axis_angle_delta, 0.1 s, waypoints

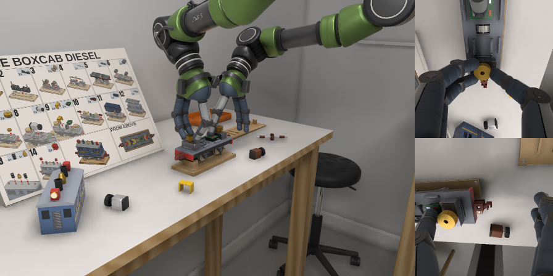R 555 -95 68, 1 14 -99, -2 -99 -14, 126, tips 0 -75 146, 12 74 147, -12 74 147. L 553 58 90, 5 -1 -100, -99 13 -5, 14, tips 0 16 144, 12 -15 146, -12 -14 146. Base. Camera 26 689 351, 58 -76 -31, -79 -61 2

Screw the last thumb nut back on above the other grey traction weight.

right position: -0.3 -0.2 -0.7; rotation: -0.98 0.16 -0.08 2.3; gripper: 11.8; thumb: 0.0 1.5 0.4; index: 0.0 0.0 0.0; middle: 0.0 0.0 0.0
left position: 0.1 0.2 0.0; rotation: 0.01 0.00 -1.00 61.2; gripper: 0.0; thumb: 0.0 -1.0 -0.4; index: 0.0 1.0 -0.4; middle: 0.0 0.9 -0.4
base: 0.0 0.0 0.0
